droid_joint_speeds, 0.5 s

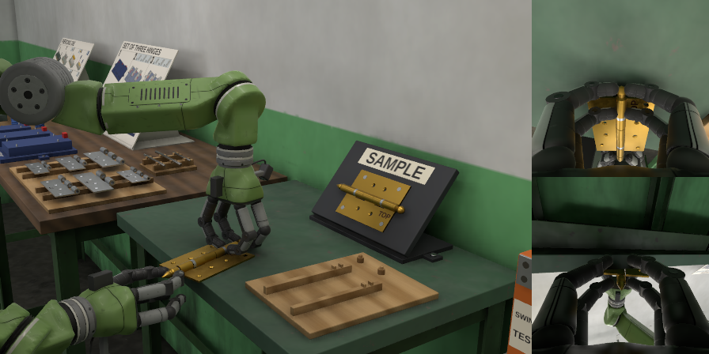R joints -35 -46 8 97 26 36 -136, 359 -94 -11, 95 30 -7, -31 94 -11, 18, tips 18 -17 146, 18 17 147, -18 17 146, -18 -17 147. L joints -29 4 66 24 143 116 -82, 497 -45 0, -4 -1 -100, 29 -96 0, 5, tips 18 11 130, 18 -10 130, -18 -10 130, -18 13 130. Torso joints 728. Base. Camera 25 -913 415, 50 82 -28, 85 -53 0

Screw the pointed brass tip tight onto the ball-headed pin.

[0.05, 0.01, -0.02, 0.00, -0.10, -0.02, -0.06, 0.87, 0.000, 0.000, 0.000, 0.000, -0.003, 0.002, 0.000, 0.000, 0.000, 0.000, 0.003, 0.000, 0.00, 0.00, 0.00, 0.00, 0.00, 0.00, 0.00, 1.00, 0.000, 0.000, 0.000, 0.000, 0.000, 0.000, 0.000, 0.000, 0.000, 0.000, 0.000, 0.000, 0.000, 0.000, 0.000, 0.000]
